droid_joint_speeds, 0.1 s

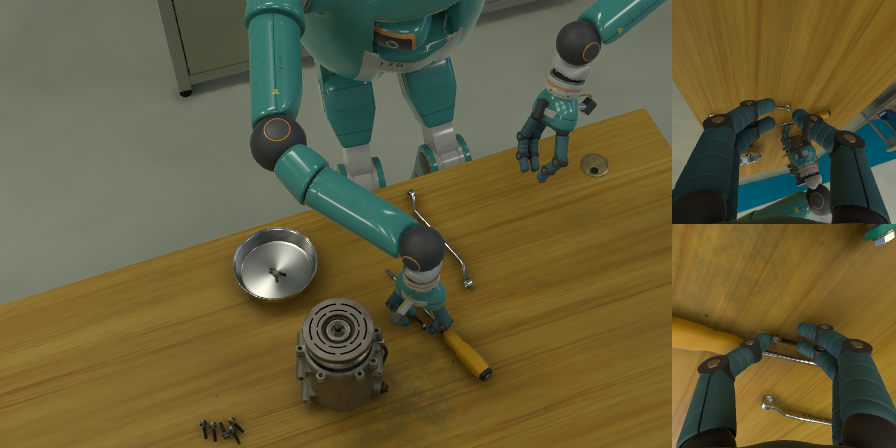R joints 104 43 -73 60 -94 85 -2, 647 -154 17, 0 0 -100, -75 -66 0, 28, tips 0 -23 146, 12 22 146, -12 22 146. L joints 134 78 -100 126 89 -50 -91, 497 105 160, 34 -34 -88, 94 21 28, 18, tips 0 18 145, 12 -17 147, -12 -17 147. Torso joints 375. Camera 1522 -479 1729, -54 12 -83, 28 96 -4

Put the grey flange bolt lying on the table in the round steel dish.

[-0.01, 0.00, 0.00, 0.00, 0.00, -0.01, 0.00, 0.91, 0.000, -0.010, -0.007, 0.000, 0.038, 0.000, 0.000, 0.029, 0.002, 0.00, 0.00, 0.00, 0.00, 0.00, 0.00, 0.00, 0.86, 0.000, 0.000, 0.000, 0.000, 0.000, 0.000, 0.000, 0.000, 0.000, 0.000]
